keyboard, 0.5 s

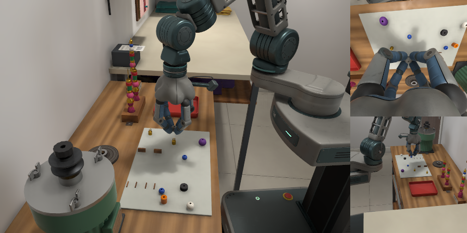R 3 434 644, 0 100 0, -81 0 -59, 14, tips 0 -17 157, 16 0 157, 0 16 157, -16 0 157. Base. Camera 555, 1 53 85, 100 -1 0

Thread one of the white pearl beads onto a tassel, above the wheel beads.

> a46 r37 w97 q1 x14
